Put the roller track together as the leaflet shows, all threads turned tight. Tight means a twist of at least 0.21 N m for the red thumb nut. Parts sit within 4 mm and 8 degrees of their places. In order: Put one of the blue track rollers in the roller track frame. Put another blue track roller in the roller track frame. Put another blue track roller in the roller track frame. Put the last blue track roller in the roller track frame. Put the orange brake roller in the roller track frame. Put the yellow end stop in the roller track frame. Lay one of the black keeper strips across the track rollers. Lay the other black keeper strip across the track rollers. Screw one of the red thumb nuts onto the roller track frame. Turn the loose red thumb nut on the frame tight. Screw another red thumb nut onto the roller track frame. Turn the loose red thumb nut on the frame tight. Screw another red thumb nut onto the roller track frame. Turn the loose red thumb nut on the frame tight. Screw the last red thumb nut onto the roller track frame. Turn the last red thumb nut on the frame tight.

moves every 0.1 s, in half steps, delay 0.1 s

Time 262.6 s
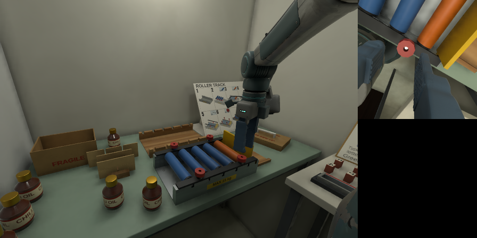C520 R559562370507600496560499580067e554469283

R506458520492400478500
R505462522497400479500
R505462522501402477500
R503462525505402477500
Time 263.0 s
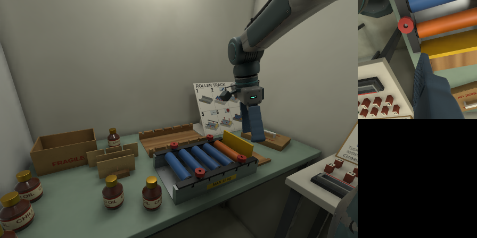C520 R561553374524597503488500599080e553469280

R503464525510402480500
R501470524511404483500
R499482521511418486500
R499496516511436490500
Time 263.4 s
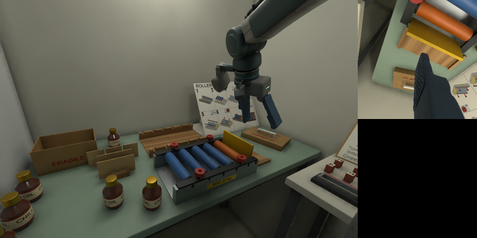C520 R561546380526592529425500566080e554468268

R500502507508464495500
hold
hold
hold
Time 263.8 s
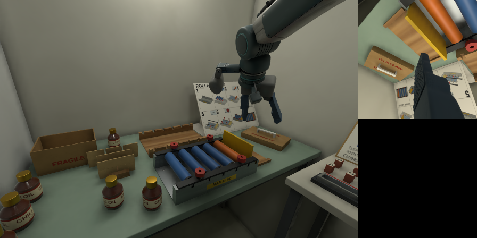C520 R561546382521590539412500547080e554468265

hold
hold
hold
hold
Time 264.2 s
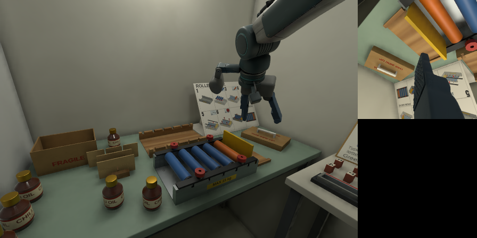C520 R561546382521590539412500548080e554468265

hold
hold
hold
hold
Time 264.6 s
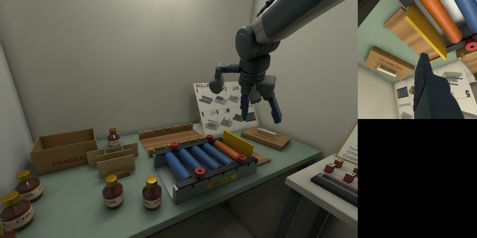C520 R561546382521590539412500548080e554468265

done
